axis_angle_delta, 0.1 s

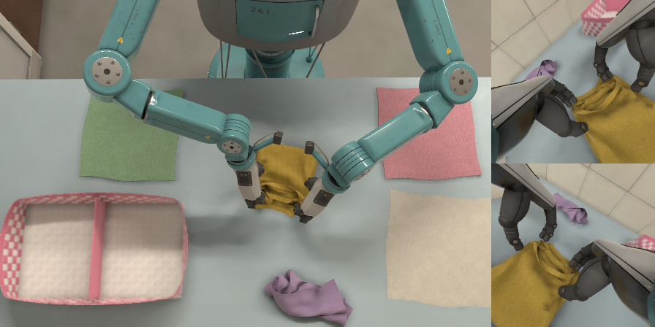R 526 -37 836, -21 26 -94, 97 -4 -23, 46, tips 15 16 124, 21 77 125, 4 77 125. L 556 70 835, -29 -16 -95, -92 33 22, 46, tips 15 -17 125, 21 -77 126, 4 -78 125. Base. Camera 767 -67 2042, -23 -1 -97, -1 100 0

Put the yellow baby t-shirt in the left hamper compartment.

right position: 0.2 0.0 -1.1; rotation: -0.31 -0.86 -0.41 3.2; thumb: 0.0 0.0 0.1; index: 0.0 0.0 0.1; middle: 0.0 0.0 0.0
left position: 0.2 -0.1 -1.1; rotation: -0.06 -0.99 -0.09 3.0; gripper: 4.6; thumb: 0.0 0.0 0.0; index: 0.0 0.0 0.0; middle: 0.0 0.0 0.0
